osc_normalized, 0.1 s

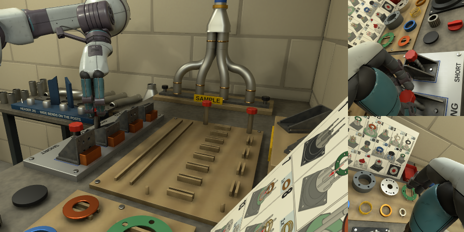R 774 -59 322, 0 0 -100, 100 -1 0, 119, tips 21 -14 152, 30 130 154, 6 130 155. L 583 336 93, 0 1 -100, -87 49 0, 20, tips 22 -37 152, 33 -77 154, 8 -76 154. Base. Camera 1164 31 295, -66 68 -33, 71 70 2

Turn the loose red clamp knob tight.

[0.000, 0.000, 0.000, 0.000, 0.000, 0.000, -1.00, 0.000, 0.000, 0.000, 0.000, 0.000, 0.000, 0.000, 0.000, 0.000, 0.000, 0.000, 0.000, 0.006, 0.004, -0.209, 0.92, 0.000, 0.000, 0.000, 0.000, 0.000, 0.000, 0.000, 0.000, 0.000, 0.000, 0.000, 0.000]
